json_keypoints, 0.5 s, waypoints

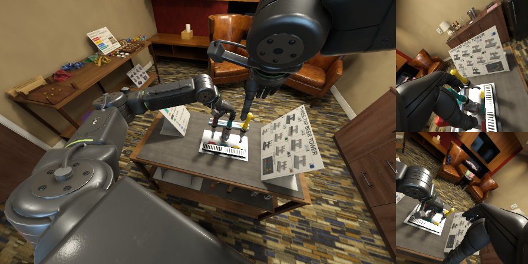R 408 57 570, 0 0 -100, 100 0 0, 81, tips 13 -10 103, 18 89 104, 3 90 105, -11 90 102, -24 88 86. L 533 143 356, 0 -1 -100, -79 62 0, 61, tips 13 -2 104, 20 -76 105, 6 -76 105, -9 -34 55, -18 -33 50. Base. Camera 121 40 774, 56 32 -77, 49 -87 0
{"right": {"points": [408.3, 56.9, 689.8, 357.7, 56.7, 570.0, 458.3, 56.7, 569.7], "thumb": [12.6, -10.4, 103.3], "index": [17.7, 89.0, 104.3], "middle": [3.3, 89.6, 105.3], "ring": [-10.5, 89.9, 102.2], "little": [-23.6, 87.9, 85.8]}, "left": {"points": [533.3, 143.6, 476.2, 501.5, 167.5, 356.1, 565.0, 117.8, 356.4], "thumb": [12.8, -2.5, 104.4], "index": [19.7, -75.7, 105.0], "middle": [5.5, -75.6, 105.4], "ring": [-8.6, -34.0, 55.5], "little": [-18.0, -33.0, 49.7]}, "base": [0.0, 0.0, 0.000]}

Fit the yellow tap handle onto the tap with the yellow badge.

{"done": true}
